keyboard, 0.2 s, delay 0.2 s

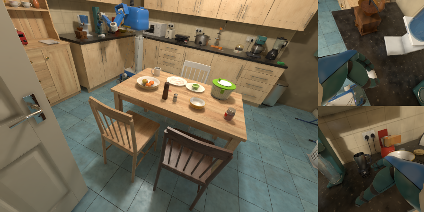R -710 354 3137, -71 56 -43, -52 0 86, 96, tips 15 -12 123, 21 106 124, 4 106 125. L -964 349 2598, -19 57 80, 43 -68 59, 36, tips 15 -21 124, 21 -72 126, 4 -72 125. Base. Camera 525, 7 58 81, 99 -12 0

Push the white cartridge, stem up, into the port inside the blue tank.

L> f12 s14 i2 q5 l6
